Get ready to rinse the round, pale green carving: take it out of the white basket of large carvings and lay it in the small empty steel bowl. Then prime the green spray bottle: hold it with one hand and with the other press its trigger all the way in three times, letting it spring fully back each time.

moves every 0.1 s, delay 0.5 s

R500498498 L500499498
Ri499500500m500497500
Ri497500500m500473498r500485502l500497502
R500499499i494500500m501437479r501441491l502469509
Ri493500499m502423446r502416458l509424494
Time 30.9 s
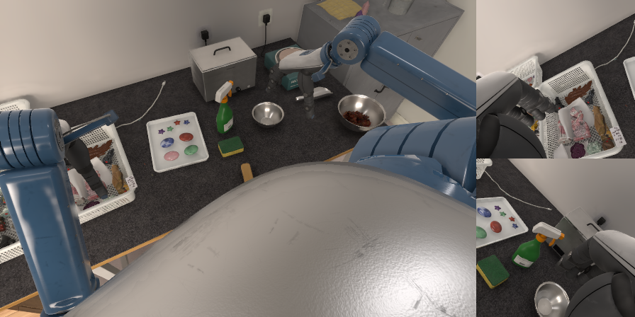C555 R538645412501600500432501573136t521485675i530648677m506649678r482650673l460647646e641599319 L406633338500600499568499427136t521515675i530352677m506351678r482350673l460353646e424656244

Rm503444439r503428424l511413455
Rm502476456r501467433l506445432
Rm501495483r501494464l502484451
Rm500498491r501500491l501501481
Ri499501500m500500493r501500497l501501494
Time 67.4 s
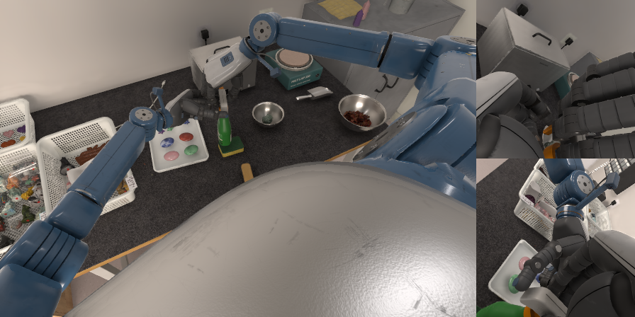C555 R484656424494598520404500471018t522547676i530587678m506585678r482581672l461583655e610585369 L481664424597522509515476404063t522492677i521376678m509438605r486443594l470444585e410621281

Lt500490500i500511500
Lt499489500i500500501
Lt500494500i501508500r500500499l500500499
Lt501478498i502525498m500500496r500500496l500500496
Lt503465494i504542493l501500496
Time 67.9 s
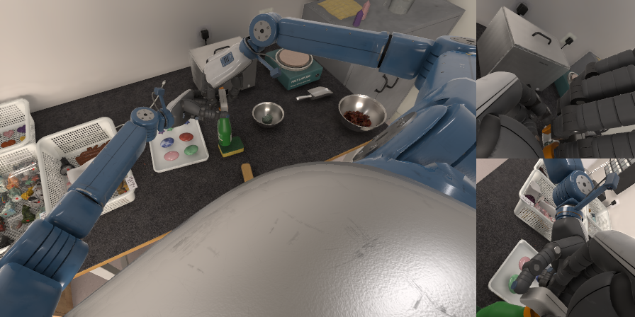C555 R484656424494598520404500471018t522547676i530587678m506585678r482581672l461583655e610585369 L481665424597522510515476404058t522489677i521379678m509438605r486443594l470444585e410621281

Lt503460493i504543492m500500495r500500496l501499496
Lt503456490i505541490m500500495r500500496l501499496
Lt502455490i505540490r500500496
Lm500500496r500499496l500499497
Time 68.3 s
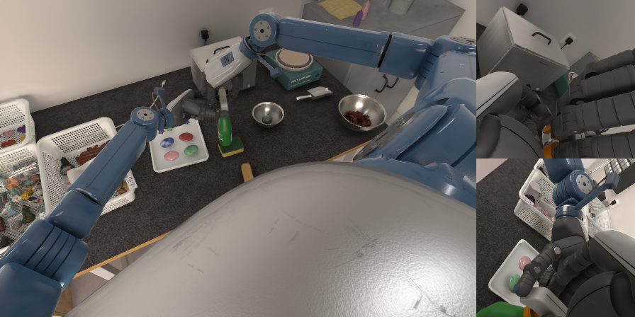C555 R484656424494598520404500471018t522547676i530587678m506585678r482581672l461583655e610585369 L481664424597522510515476404054t521484677i521380678m509438605r486443594l470444584e410621281

Lm500500496r500499496l500499497
hold
Lt501477497i502521497m500500499r500500499
Lt501500500i500501500m500500503r500501502l500501502
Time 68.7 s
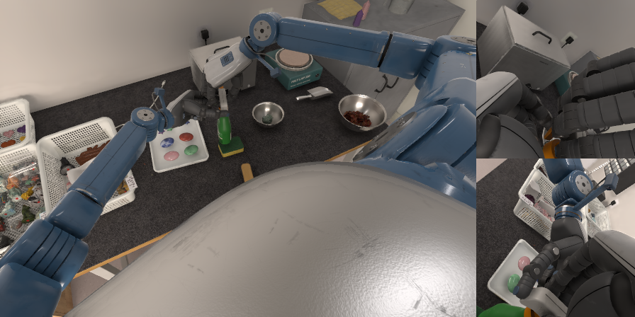C555 R484656424493598520404500471018t522547676i530587678m506585678r482581672l461583655e610584369 L481665424597522509515475404045t522480677i521390678m509438598r486443588l470443579e410621281

Lt500501500i500499500m500500503
L500497498r500500502
Lt500496500i501505500
Lt501497500
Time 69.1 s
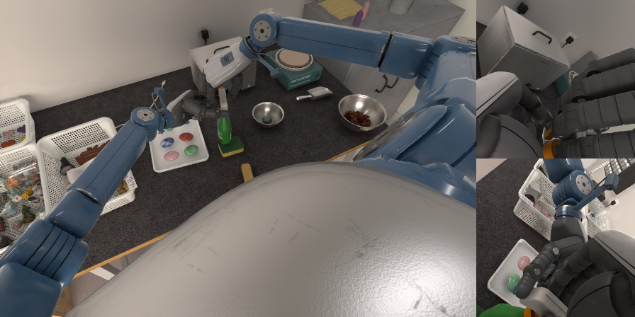C555 R484656424493598520404500471018t522547676i530587678m506585678r482581672l461583655e610584369 L481665424597522509515475404045t522480677i521390678m509438594r486442584l470442576e410621281

Lt501500500i501503500
Lt500502500i501499500m500500504r500500503l501500502
Lt500504500i501497500m500500506l500500502
Li501497500m500500506l500500504
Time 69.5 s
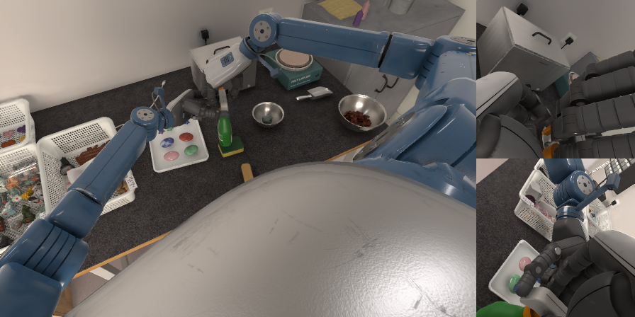C555 R484656424494598520404500471018t522547676i530587678m506585678r482582673l461583655e610585369 L481664424597522510515476404055t521486677i520382678m509438597r486443586l469443578e410621281

Lt499496500i500501500m500500505r499500505l501501505
Lt500491500i500501500
Lt500488500i500501500l501501503
Lt500501500r500500501
Lt501488499i501516500m500500498r500500499l500500499
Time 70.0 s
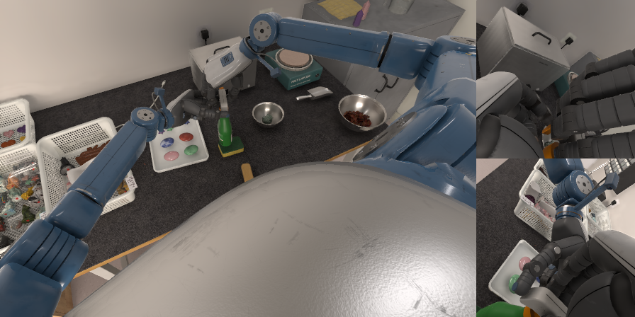C555 R484656424494598520404500471018t522547676i530587678m506585678r482582673l461583655e610585369 L481664424597522510515476404059t522489677i521379678m509438602r486443589l469443580e410621281

Lt502472496i502533497m500501495r500500496l500500496
Lt503459492i504543493l501500496
Lt503459492m500500495r500500496l501499496
Lt503454489i505539490m500500495r500500496l501499496
